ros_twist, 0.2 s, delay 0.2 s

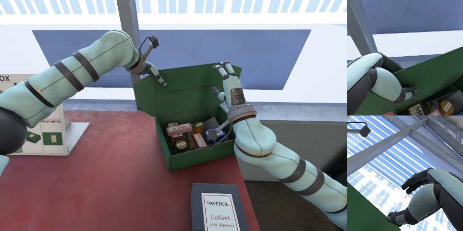R 634 -104 1088, 95 27 -14, 13 3 99, 50, tips 13 8 104, 18 71 106, 4 71 105. L 713 55 1034, 1 -66 -75, -95 -25 21, 9, tips 14 -27 103, 17 -47 104, 4 -49 104. Base. Head 2 24. Camera 217 3 1280, 79 3 -62, 3 -100 -1

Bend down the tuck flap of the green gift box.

right_twist: {linear: {x: 0.000, y: 0.000, z: 0.000}, angular: {x: 0.00, y: 0.00, z: 0.00}}
right_gripper: {position: 0.051}
right_thumb: {thumb_x: 0.000, thumb_y: 0.000, thumb_z: 0.000}
right_index: {index_x: 0.000, index_y: 0.000, index_z: 0.000}
right_middle: {middle_x: 0.000, middle_y: 0.000, middle_z: 0.000}
left_twist: {linear: {x: 0.000, y: 0.000, z: 0.000}, angular: {x: 0.00, y: 0.00, z: 0.00}}
left_gripper: {position: 0.002}
left_thumb: {thumb_x: 0.000, thumb_y: 0.000, thumb_z: 0.000}
left_index: {index_x: 0.005, index_y: -0.008, index_z: 0.004}
left_middle: {middle_x: 0.000, middle_y: 0.000, middle_z: 0.000}
cmd_vel: {linear: {x: 0.000, y: 0.000}, angular: {z: 0.00}}
head: {pan: 0.00, tilt: 0.00}
